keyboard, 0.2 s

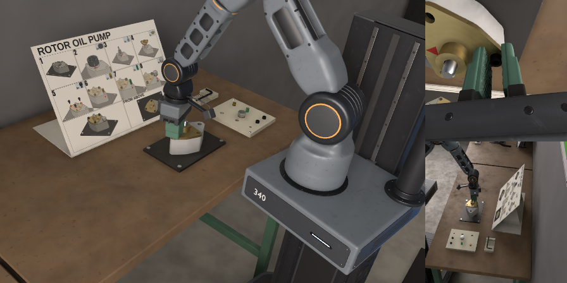R -29 658 1039, 0 100 0, -34 0 -94, 15. Base. Camera 737, 6 55 84, 99 -11 0

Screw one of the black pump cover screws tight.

> q16 z12
